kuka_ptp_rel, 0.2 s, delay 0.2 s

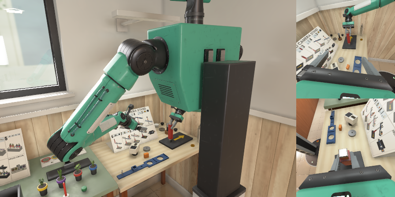R joints 22 22 -9 55 69 -89 71, 563 -297 153, -8 71 -70, 99 12 1, 28. L joints 14 42 -53 111 66 -27 125, 458 46 304, 33 -82 -46, -93 -20 -31, 110. Torso joints 945. Base. Camera -489 548 766, 82 -50 -26, -52 -85 -3

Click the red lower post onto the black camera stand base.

R: PTP_REL {A1 -0.11, A2 -0.19, A3 -0.02, A4 -0.42, A5 -0.21, A6 0.84, A7 -0.85}
R: GRIP(18.3)
L: PTP_REL {A1 -0.03, A2 0.01, A3 0.01, A4 0.04, A5 -0.05, A6 0.01, A7 0.03}
